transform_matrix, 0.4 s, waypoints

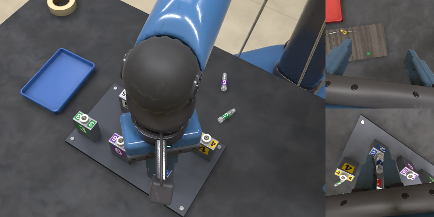R 672 28 86, 0 0 -100, 82 -58 0, 17. L 556 282 139, 51 -3 -86, -12 -99 -4, 94. Camera 823 169 595, -37 -34 -86, -69 73 1
right matrix: 0.578 0.816 -0.003 0.672 0.816 -0.578 -0.003 0.028 -0.004 -0.001 -1.000 0.086; gripper: 0.017
left matrix: 0.850 -0.115 0.514 0.556 -0.118 -0.993 -0.027 0.282 0.513 -0.038 -0.857 0.139; gripper: 0.094

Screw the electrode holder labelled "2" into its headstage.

right matrix: -0.225 0.974 0.000 0.671 0.974 0.225 -0.005 0.028 -0.004 -0.001 -1.000 0.086
left matrix: 0.850 -0.115 0.514 0.556 -0.118 -0.993 -0.027 0.282 0.514 -0.038 -0.857 0.139
